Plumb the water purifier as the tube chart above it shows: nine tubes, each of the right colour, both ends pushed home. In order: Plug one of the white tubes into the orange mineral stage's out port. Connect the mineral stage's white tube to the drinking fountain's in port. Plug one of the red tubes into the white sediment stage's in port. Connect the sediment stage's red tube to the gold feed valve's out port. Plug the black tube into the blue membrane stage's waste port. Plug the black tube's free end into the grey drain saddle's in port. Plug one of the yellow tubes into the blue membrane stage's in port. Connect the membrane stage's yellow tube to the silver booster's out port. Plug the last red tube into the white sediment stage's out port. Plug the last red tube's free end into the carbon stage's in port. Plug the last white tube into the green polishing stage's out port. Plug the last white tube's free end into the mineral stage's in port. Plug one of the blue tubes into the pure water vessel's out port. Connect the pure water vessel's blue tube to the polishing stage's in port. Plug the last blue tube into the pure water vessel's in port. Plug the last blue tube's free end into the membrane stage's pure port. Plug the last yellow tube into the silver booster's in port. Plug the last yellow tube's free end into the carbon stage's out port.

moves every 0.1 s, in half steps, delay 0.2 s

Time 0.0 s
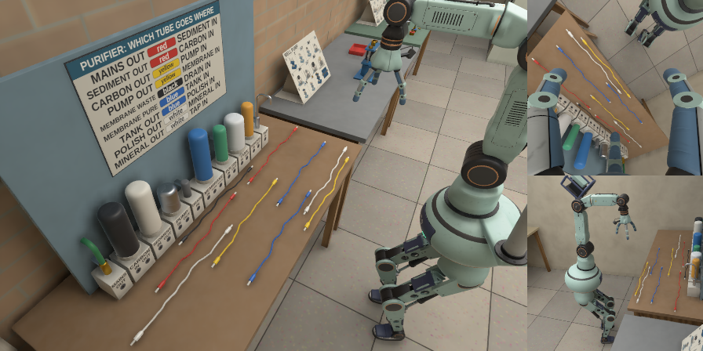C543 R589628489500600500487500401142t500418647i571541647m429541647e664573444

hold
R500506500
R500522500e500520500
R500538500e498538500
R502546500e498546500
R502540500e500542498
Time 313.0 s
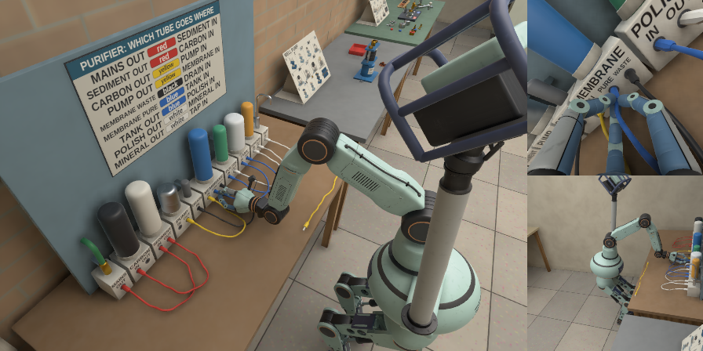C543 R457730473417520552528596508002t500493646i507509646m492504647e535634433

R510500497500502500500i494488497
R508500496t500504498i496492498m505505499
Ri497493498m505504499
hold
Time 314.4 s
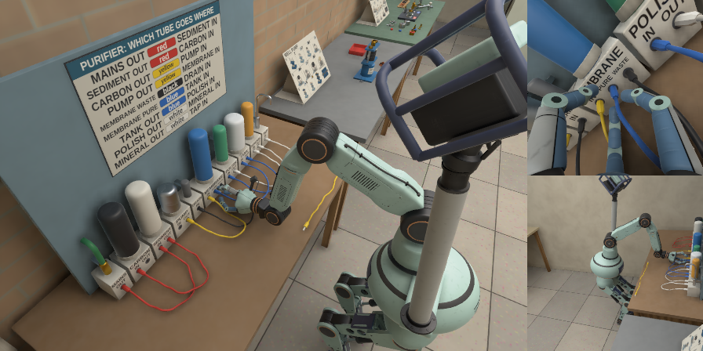C543 R459730472418520553528596507036t500459647i516509646m484509646e535634432

hold
hold
R506490496
R512478493
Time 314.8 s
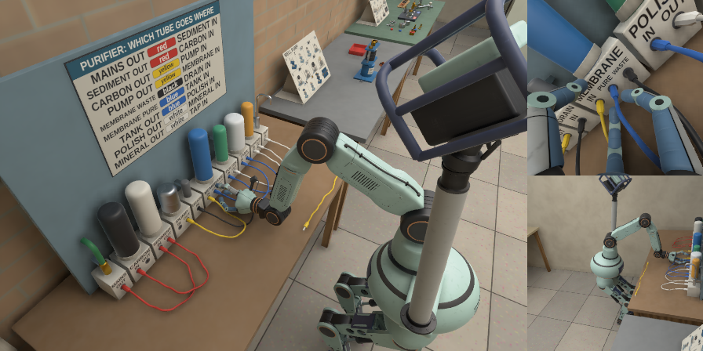C543 R459730472418520553528596507044t500448647i516509646m484509646e535634432

R519462489504498496500
R525450485511496489500
R529448484521492477500
R529454484530486470500
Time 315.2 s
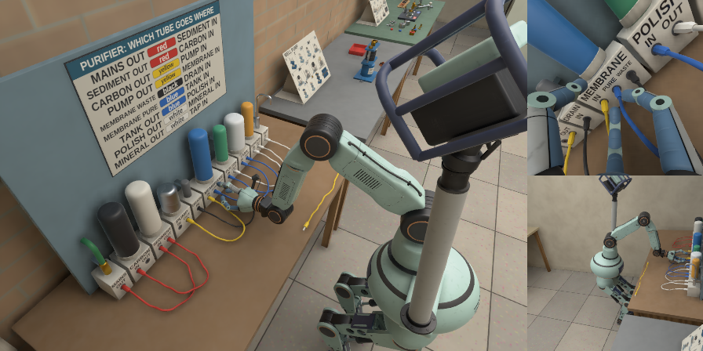C543 R461726471418521553529595508046t500448647i517510646m483510646e538629431

R529456484536482464500
R531458484538482460500
R531460484538480460500
R531464486538478462500
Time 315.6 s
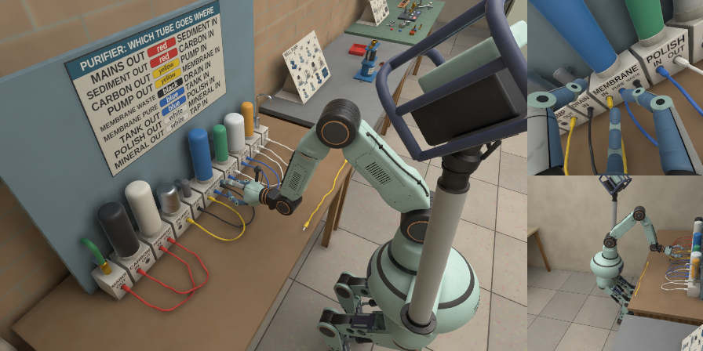C543 R468715467418528550547583531046t500448647i518510646m482510646e547616428

R534470494540478462500
R538478502540480460500
R541490512538480460500
R545498523536482458500
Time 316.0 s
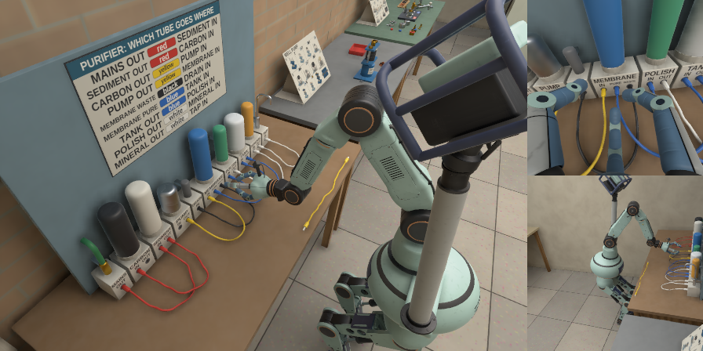C543 R475708464420537547560553560047t500447647i518510646m482510646e559605425

R547502527536482458500
R547502527534480458500
R549502527532478458500
R548502529532476458500
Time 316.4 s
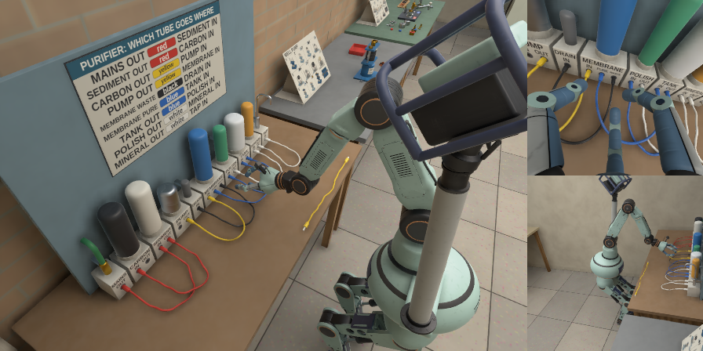C543 R485707468426548548560514579047t500447647i518510646m482510646e567599424

R546504529532476458500
R547504527530474458500
R549504527530472458500
R548502529530470458500
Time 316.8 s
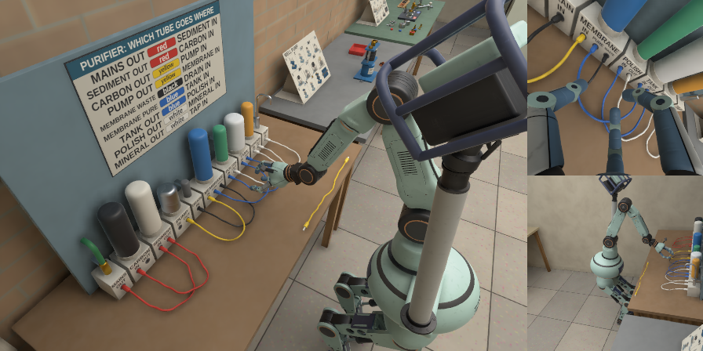C543 R497708475435559548540472587047t500447647i518510646m482510646e576595423

R548502529529468456500
R546502529529466454500
R546504529529462454500
R546504529527460455500
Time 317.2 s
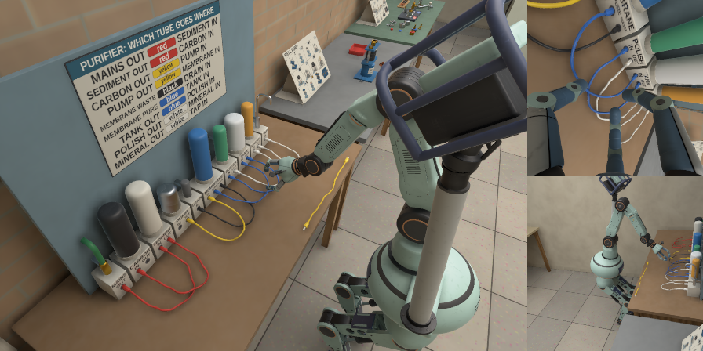C543 R508709481444568548505445583047t500447647i518510646m482510646e581592423

R548504529525460455500
R548504529522462457500
R548504529516466461500
R548502529510472465500
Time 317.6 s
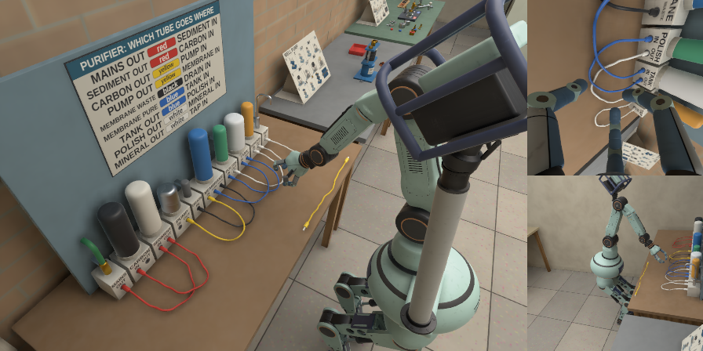C543 R517710486453575547467436569047t500447647i518510646m482510646e583591423

R548502531506478468500
R550504531504484472500
R550504531501486476500
R550504531499484476500
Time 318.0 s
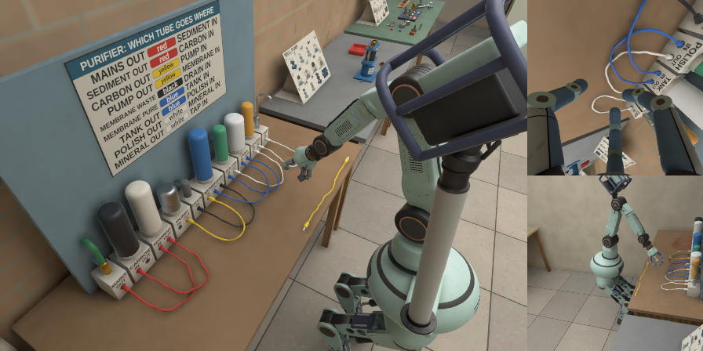C543 R527710492463582544436443552047t500447647i518510646m482510646e586591423

R552504533499478474500
R550504533500470472500
R550504531500462470500
R550504531502456468500
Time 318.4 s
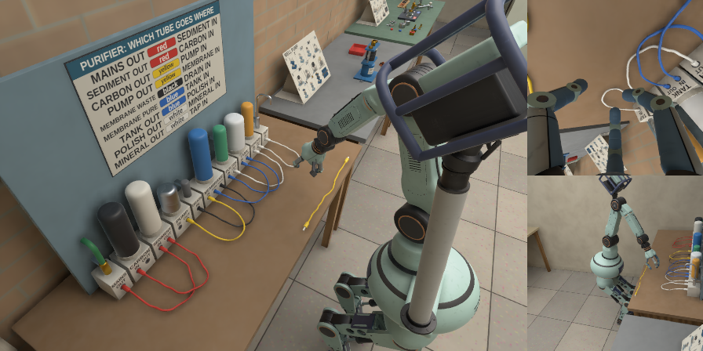C543 R538711498473588540421456542047t500447647i518510646m482510646e587591425

R550506531502450466500
R550506531500446466500
R548504529498448470500
R546504529496448472500
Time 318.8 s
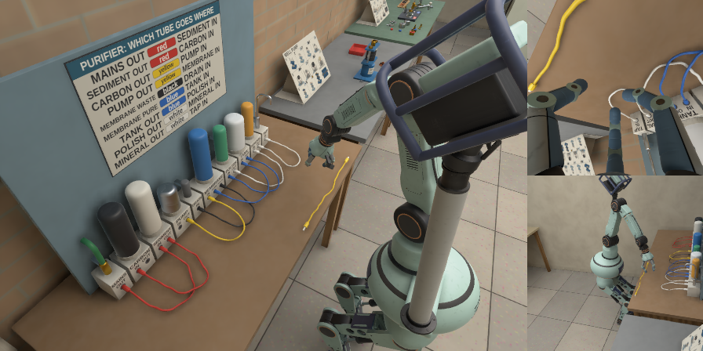C543 R551713506484593532402480508047t500447647i518510646m482510646e587592430

R546504529495450476500
R548504531493450478500
R548504531491452479500
R548506531489452479500
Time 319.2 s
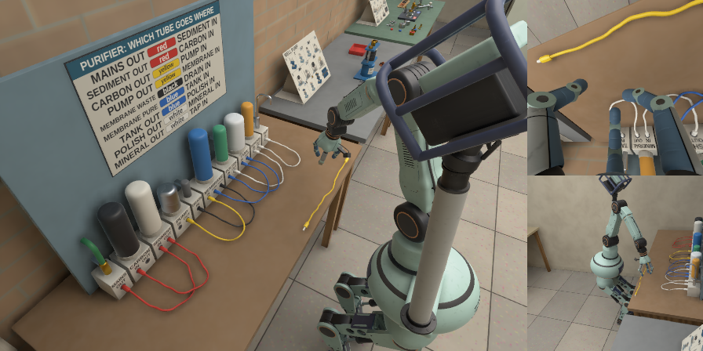C543 R560714511490596525403497474047t500447647i518510646m482510646e587594434

R548504531489452483500
R548504529489454485500
R548506529489454487500
R546508529489454489500
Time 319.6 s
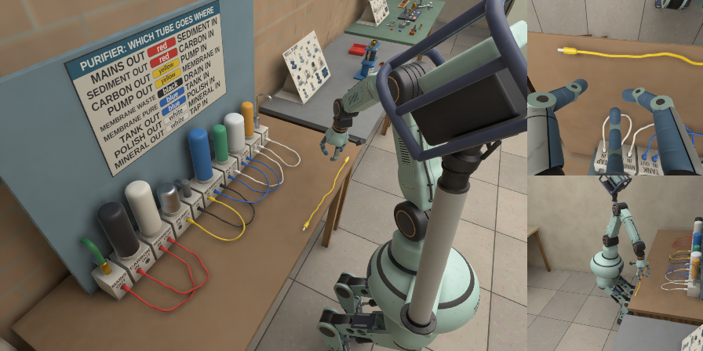C543 R571714517497599515420506441047t500447647i518510646m482510646e588597442

R546518529488462491500
R545532527490472495500
R541548524494482498500
R535558520
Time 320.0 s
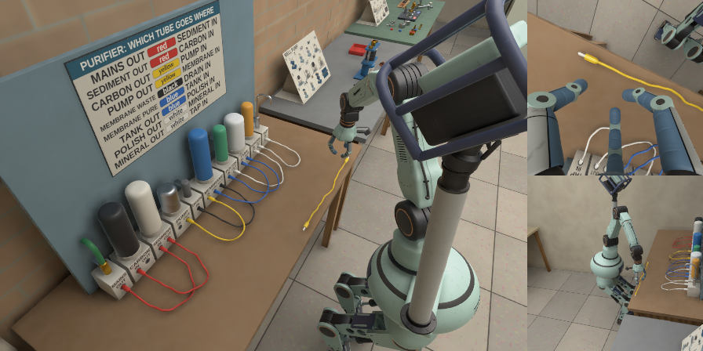C543 R581717523501600505443505418047t500447647i518510646m482510646e590601451

R525548515
R516532509
hold
R502504500
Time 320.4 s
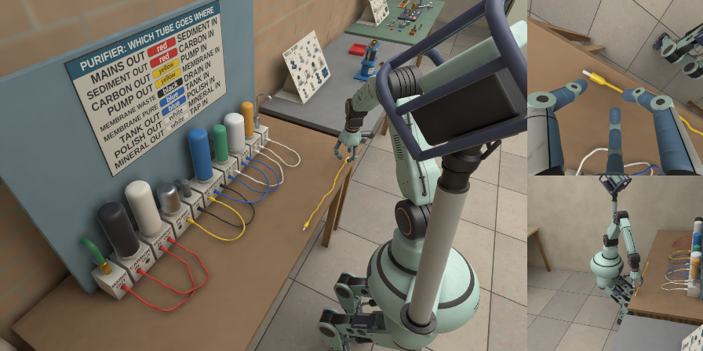C543 R589728528501600502450503413047t500447647i518510646m482510646e592608461

hold
R500500500500498500500
hold
hold
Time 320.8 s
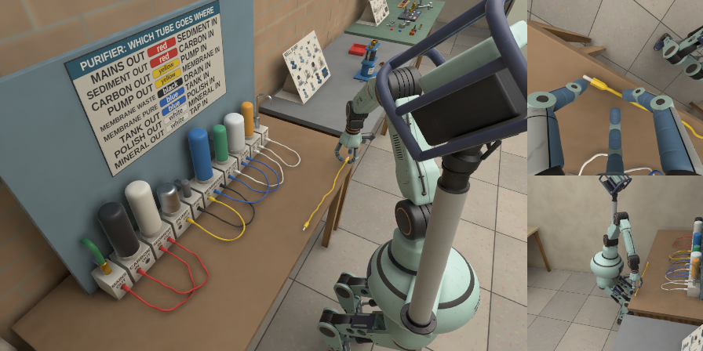C543 R590730528502600503450503413047t500447647i518510646m482510646e592608461

R498516504
R498532508500502500500
R498536508
R500530504
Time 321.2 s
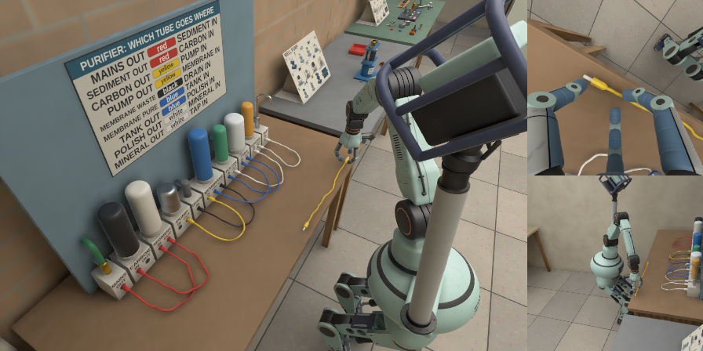C543 R590732528502600503451503413047t500447647i518510646m482510646e591610463

R500518502502500500500
hold
Rt500501500
Rt500502500
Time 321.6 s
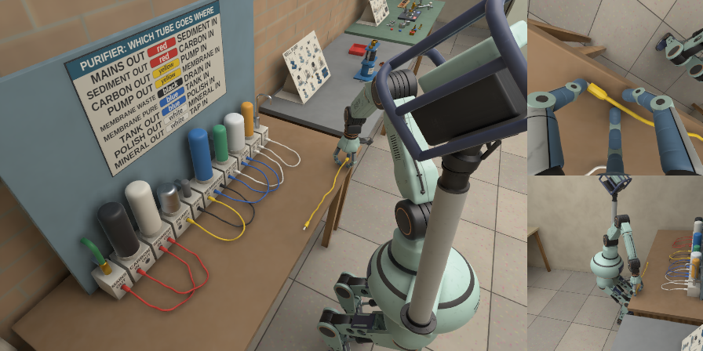C543 R590737529502600503450504413047t500447647i518510646m482510646e591613465

Rt500503500i496498500m505497500
Ri492495501m508496501
Ri492495500m508495500
Rt500502501i490495499m509495499
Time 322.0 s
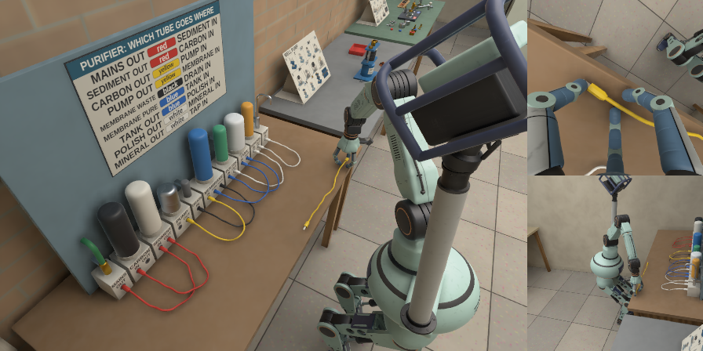C543 R590737529502600504450504413044t500448646i516509647m484509647e591612465

Ri493496498m507496498
Rt500501501
Rt500501500
Rt500500499
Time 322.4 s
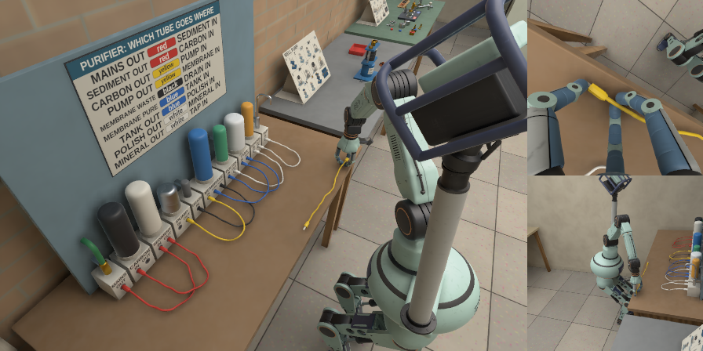C543 R590737529502600504450504413031t500448647i508504647m492505647e591612465

hold
Rt500500499
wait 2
R500500500500500494500
R498500500505500488500t500502501
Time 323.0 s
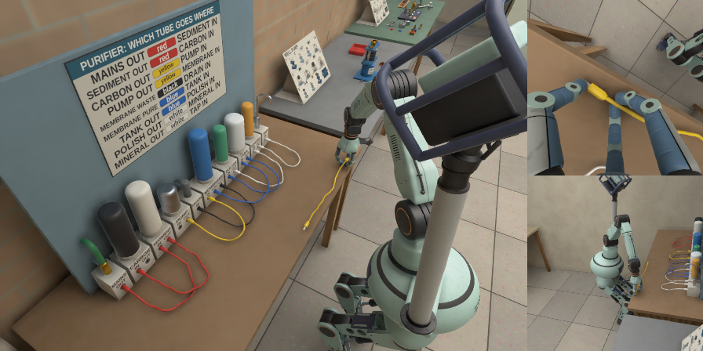C543 R590737529502600504450504413031t500447646i508504647m492504647e591612465

R496498500509500482500t500502502
R498496498511500477500t500501501
R496496498515500475500
R496496498519500477500t500499499
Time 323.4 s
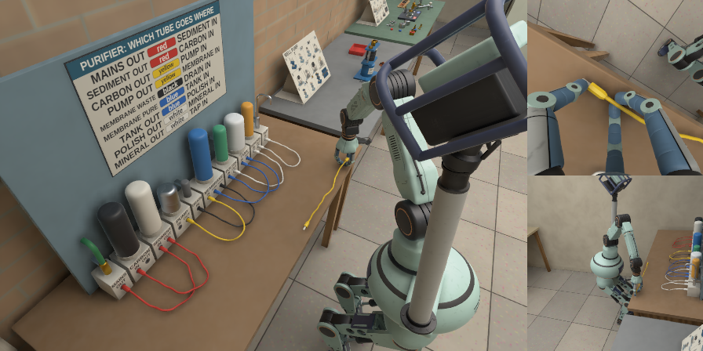C543 R589737529509599507451511414030t500448647i508504647m492504646e589612464

R496496496519498481500
R498496496519498485500
R498496498521498489500
R498496498521498491500
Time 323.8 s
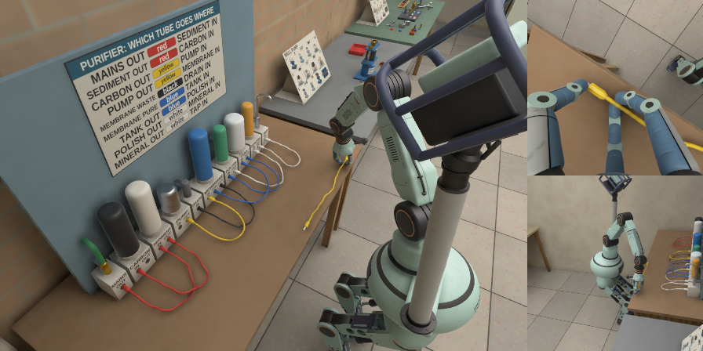C543 R589736529526595519455529416031t500448647i508503647m492504646e584611460

R500496498520498495500
R502496498518496499500
R502496498518496501500
R500496498516498503500
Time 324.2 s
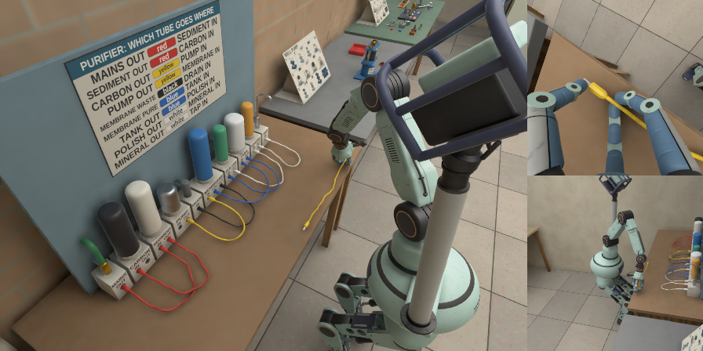C543 R589735529531589534458544421031t500447646i508503647m492504646e582609457

R500496496514500501500
R500496498516502495500
R498498498521504485500
R496496498523506479500
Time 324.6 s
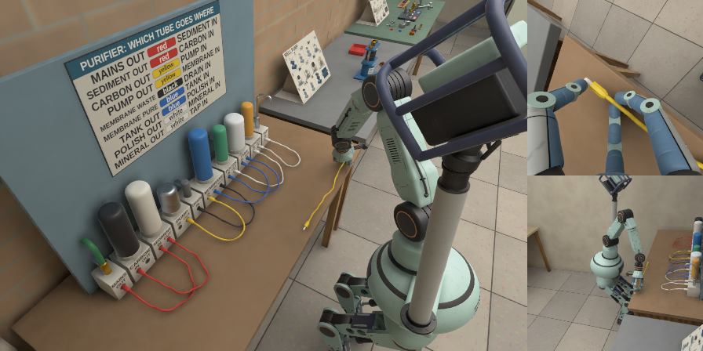C543 R589734529530584546459554427031t500447646i508503647m492504646e581607454

R496496498529504476500
R496496498533500478500
R498496496535496482500
R500496496535494488500
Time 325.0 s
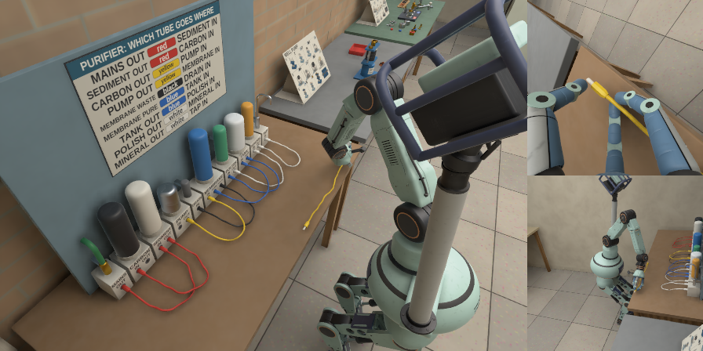C543 R589732529543568559467573440031t500447646i508503647m492503646e573612455

R500498498528494494500
R498498498520494497500
R500498500510496499500
hold
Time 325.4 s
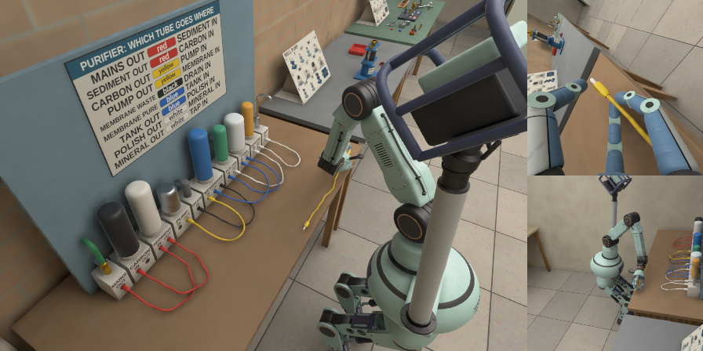C543 R589731528545551573475586456031t500447646i508504647m492503646e569616457

hold
hold
Rt500519500i496499498m504499498
Rt500513504
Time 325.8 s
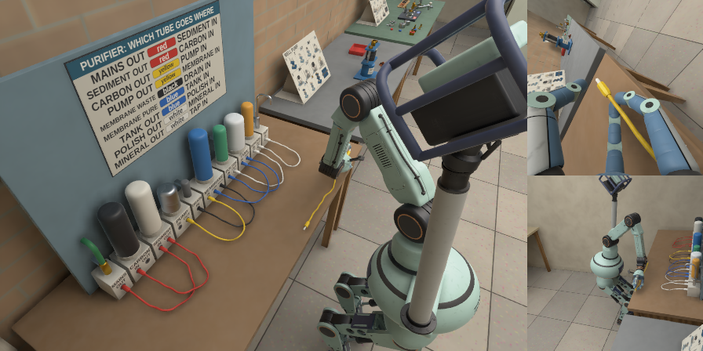C543 R589731528544547576476588459030t500447646i508503647m493503646e568617458

Rt500512504
Rt500514502i496499498
Rt500519499
Rt500520497
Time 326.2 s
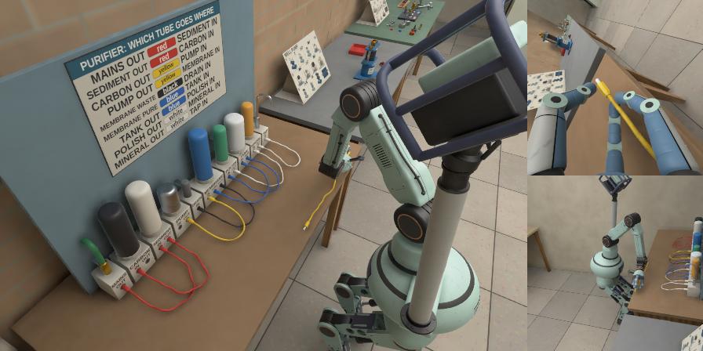C543 R589731528544547576476588459020t500463650i508503646m493503646e568617458

Rt500520496
Rt500517496
Rt500520493
Rt500511495
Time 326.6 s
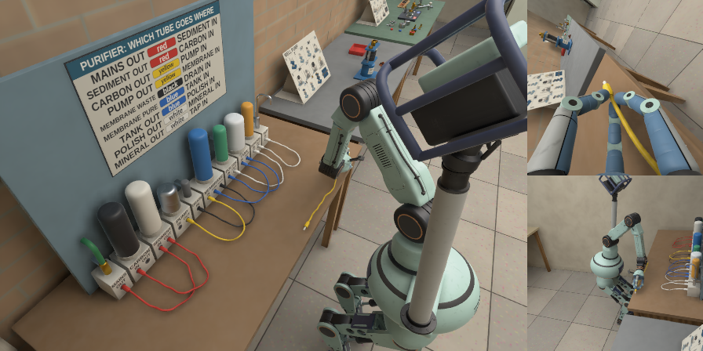C543 R589731528544547576476588459005t500484648i508503646m493503646e568617458

Rt500508496
Rt500506497
hold
hold
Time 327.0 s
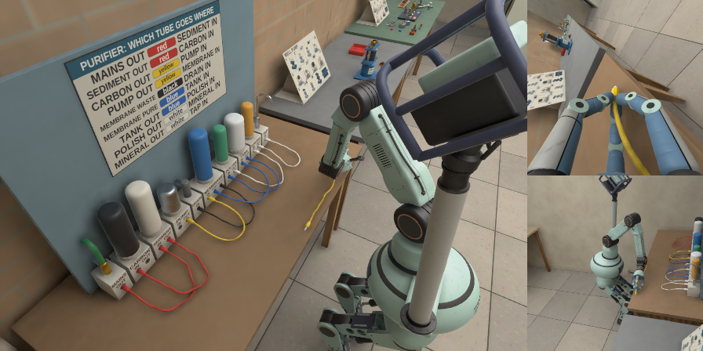C543 R589731528544547576476588459003t500490648i507506646m493506646e568617458

R496484492500500496500
R491462485500500492500
R483428473501502488500
R478398463501502484500
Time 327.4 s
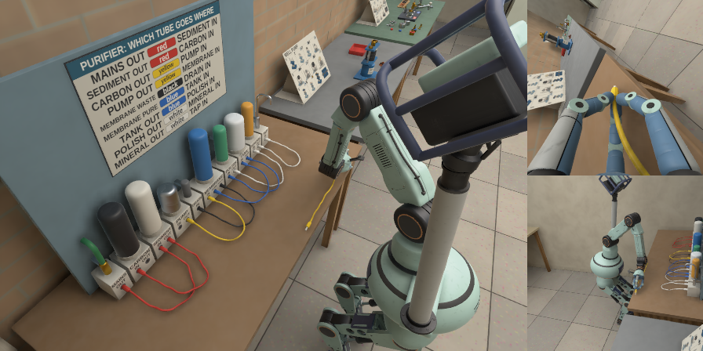C543 R589730528544547576478588459003t500490648i507506646m493505646e568616457

R474378456499504484500
R473368452497506486500
R471362450494506492500
R471362452494508500500
